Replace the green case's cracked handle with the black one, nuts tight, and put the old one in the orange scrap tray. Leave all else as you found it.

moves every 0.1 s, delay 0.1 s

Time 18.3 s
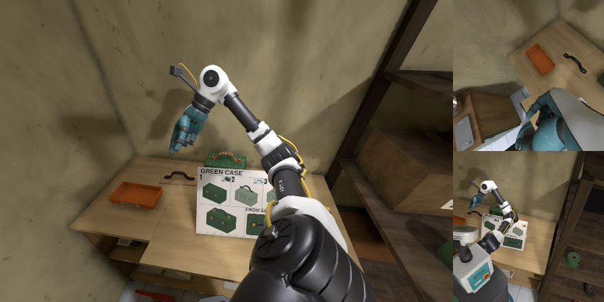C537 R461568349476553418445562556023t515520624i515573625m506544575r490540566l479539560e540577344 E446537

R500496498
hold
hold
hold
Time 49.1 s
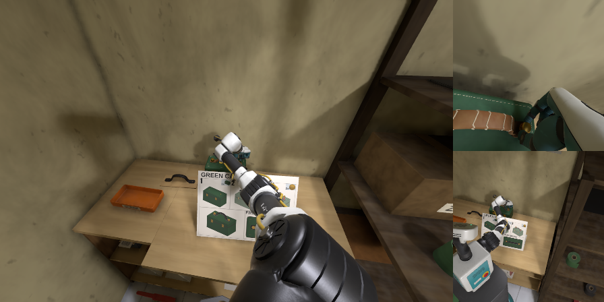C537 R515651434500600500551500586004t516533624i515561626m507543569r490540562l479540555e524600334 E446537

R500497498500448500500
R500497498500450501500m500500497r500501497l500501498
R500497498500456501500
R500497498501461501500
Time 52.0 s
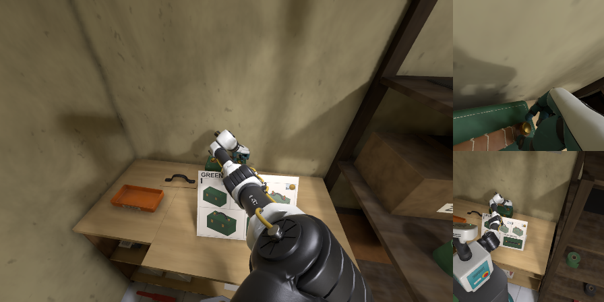C537 R515651434500600500579500561015t515526625i515567625m506543572r490540565l478539559e510592338 E446537

hold
hold
hold
R501498496t500507499i500492500
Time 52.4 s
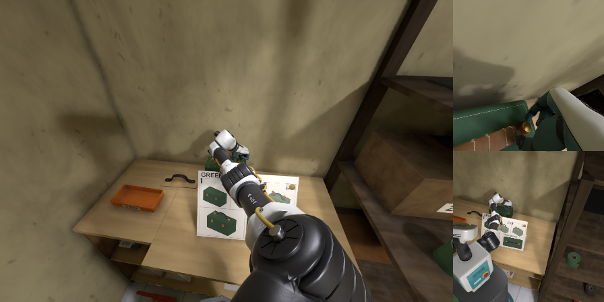C537 R515651434500600500580500560015t515526625i515567625m507543574r490540566l478539559e509591339 E446537

R502498496i500490500
Rt500506500i500495500
R501497497500499501500t500504500i500500499
Rt501502499i501495498
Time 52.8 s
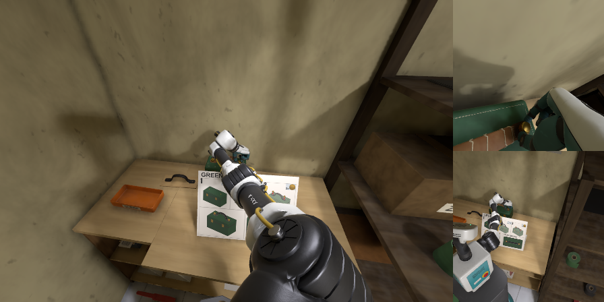C537 R516651434500600500580500560007t515531624i515562626m507543574r490540566l478539559e510592338 E446537

R501497497500497500500t501507498i502488497m500500498r500500498l501500499
R501498497500489500500t501511496i503483495m500500497r500500497l501500497
R501498497500478500500t501512496m500500497
R500497497501471500500t501513496m500500497r500500497
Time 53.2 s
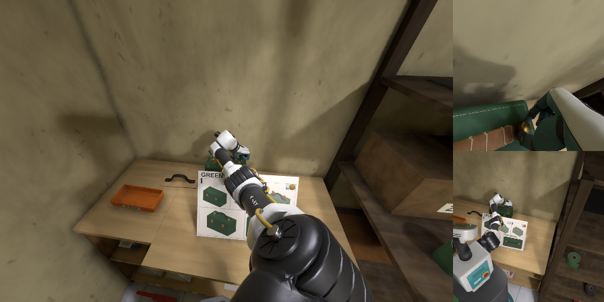C537 R516651434500600499576500565005t515532624i516561626m507543573r490540564l479539558e513594337 E446537

R500497497501467501500i502485495m500500497r500500497l501500498
R500497497500458501500m500500497l501501498
R500497497499449501500m500500497r500500497l500500498
R500497497500449500500m500500497l500500498
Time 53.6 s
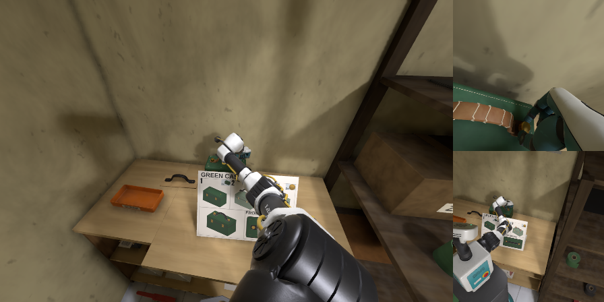C537 R516651434500600500541500591005t516532624i516561626m507544569r490540561l479540555e532601333 E446537

R500497497500452501500t500512496m500500497r500501497l500500498
R500497497500457501500
R500497498500462501500m500500497r500501498l500501498
R500497498500466501500
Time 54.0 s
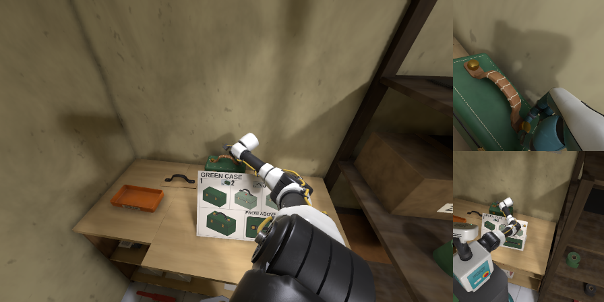C537 R515651433501600499477501597005t516533624i515561626m507544566r490541558l479540553e547595333 E446537

R500497498500469501500i503484495m500501498r499501499
R500497498500477501500
Rt500512496r499501499l500501499
R500497497500497500500
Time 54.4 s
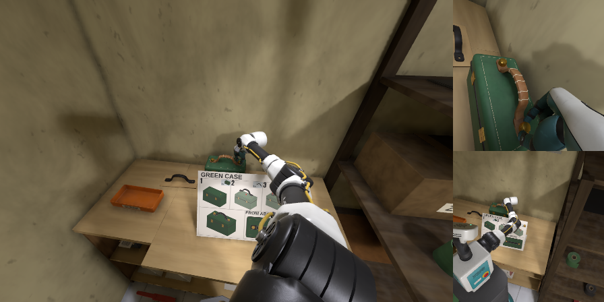C537 R515651434500600500440500580006t515532624i516560626m507544563r490542557l479541551e546590337 E446537

hold
hold
Rt501509498i501490497r500501500
R500497497500502500500t500502499i500498499r500501500
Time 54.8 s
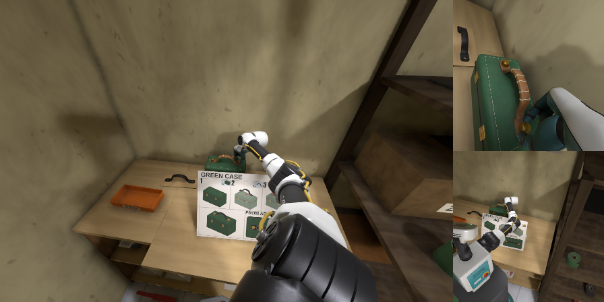C537 R515651433500600500438500579006t515532624i516560626m507545563r490542556l478542551e545590337 E446537

R501498497500512499500t500498500i500502500r500499500
R501498497500524499500t500496500i500503500r500499500
R500498497500531500500t501495500i500507500m500500501r500499501l500499501
R500497498501534500500i499506499m500500502r500500504l501497503
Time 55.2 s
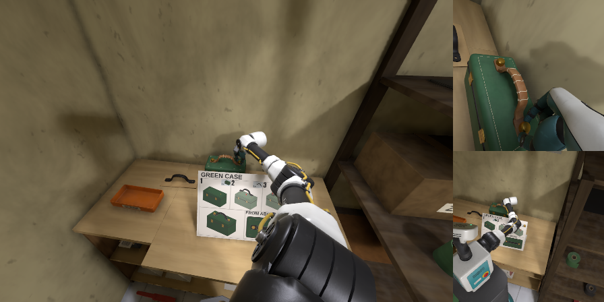C537 R516651433500600499450501587009t514530624i516563626m507545563r490542556l478542551e548591335 E446537

R499498498501538500500t500498500m500498507r500499504l500499504
R499499498500543500500i499501500m500498508r500499507l500499503
R499499499500548500500m499499507l500500505
R499498499500554500500i500499500m500500502r500500504
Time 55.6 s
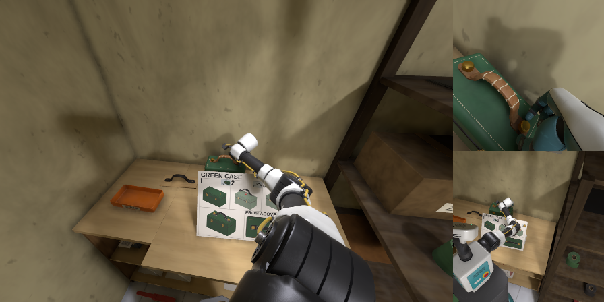C537 R516651433500600500498500600015t515526624i515569625m507543569r490541561l478540554e545597332 E446537

R498498498500551500500m500500502r500500502l501500504
R498498498500540499500i500499500m500501502r500500502
R499498498500530499500
R500499498499526499500
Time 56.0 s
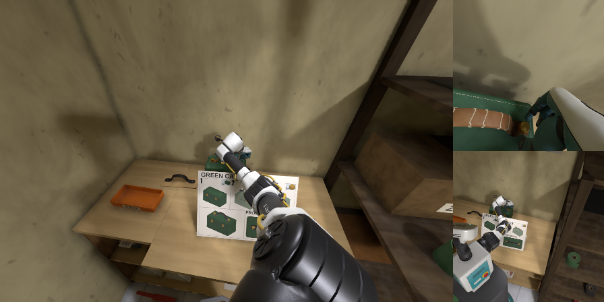C537 R516650434499600500558500581015t515526624i515568625m507543573r490540565l479539559e525600334 E446537

R500498497500524500500m500500501
R498498496500517500500
hold
hold
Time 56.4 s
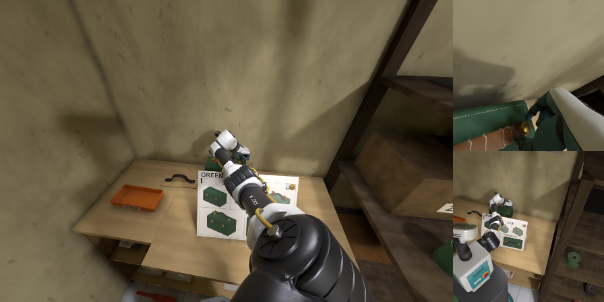C537 R516651434499600500580500559015t515526624i515568626m506543574r490540566l479539559e510592338 E446537

R502497497
hold
hold
Rt500502501i500496500
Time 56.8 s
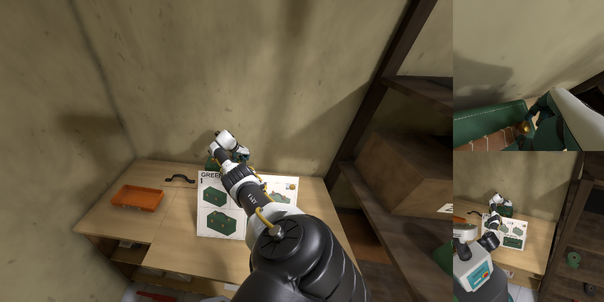C537 R516651434500600500581500558015t515526624i515568626m507543574r490540566l479539559e509591339 E446537

Rt500510501i500494500
Rt500510500i500494500
Rt500506500i500494500
R501497497500499500500t500502499i500497499
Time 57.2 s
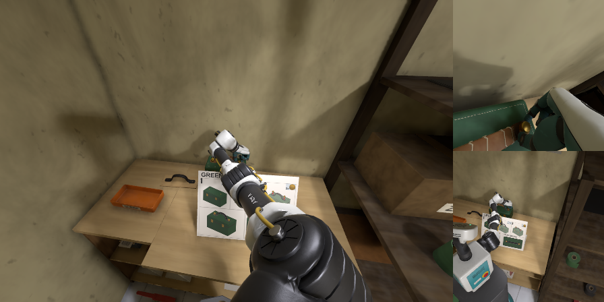C537 R516651434500600500581500558007t515532625i515563626m507543574r490540566l479539559e509591339 E446537

R502497497500497500500t501507498i501492498m500500499r500500499
R502497497500490500500t501513496i502488496m500500497r500500497l500500497
R501497497500481500500t502516495i503485495
R501497497500474500500i502486495m500500497r500500497l501500497
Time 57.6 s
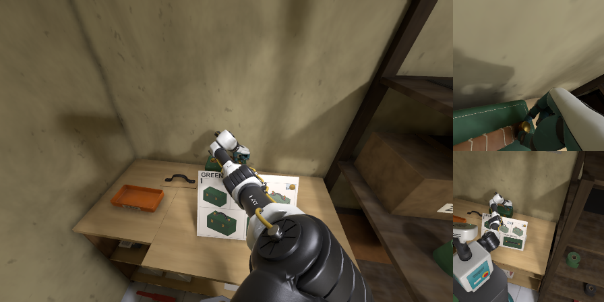C537 R516651434500600500578500563005t515532625i515561626m507543573r490540565l479539559e512594338 E446537

R501497497500472500500t501517495i502486495m500500497r500500497l501501498
R501497498500465500500t500516495m500500497l501501498
R500497498500453501500m500500497r500500497l500500498
R500497498500447501500m500500497l500500498
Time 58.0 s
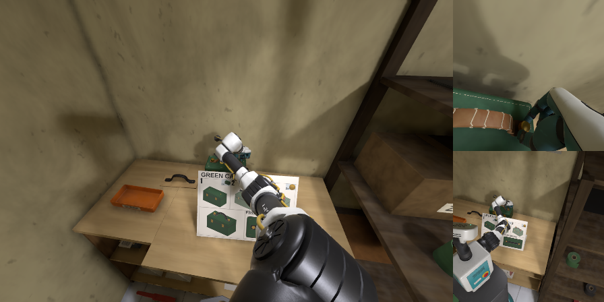C537 R516651433500600499550500587004t517533625i515561625m507543569r490540561l479540555e528601334 E446537

R500497497500449501500m500500497r500501497l500500498
R500497498501454501500
R500497498501460501500t499514495i503484495m500500497r500501498l500501498
R500497498500464501500
